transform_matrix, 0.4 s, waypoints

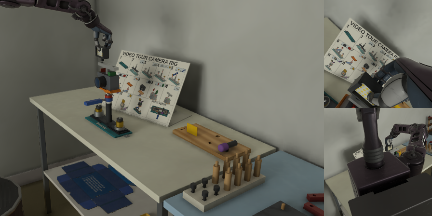R 645 -346 341, 1 0 -100, 96 29 1, 16, tips 14 25 104, 20 53 105, 6 53 105, -9 36 47, -18 36 43. Base. Camera 273 -1855 636, 38 86 -34, 92 -39 3
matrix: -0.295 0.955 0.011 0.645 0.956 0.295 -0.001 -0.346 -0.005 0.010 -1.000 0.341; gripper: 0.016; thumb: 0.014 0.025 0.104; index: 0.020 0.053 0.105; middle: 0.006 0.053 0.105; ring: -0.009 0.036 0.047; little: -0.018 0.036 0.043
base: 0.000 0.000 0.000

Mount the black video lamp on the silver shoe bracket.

matrix: -0.329 0.944 0.016 0.644 0.944 0.329 -0.008 -0.345 -0.013 0.012 -1.000 0.331; gripper: 0.001; thumb: 0.015 0.043 0.098; index: 0.019 0.045 0.102; middle: 0.005 0.044 0.101
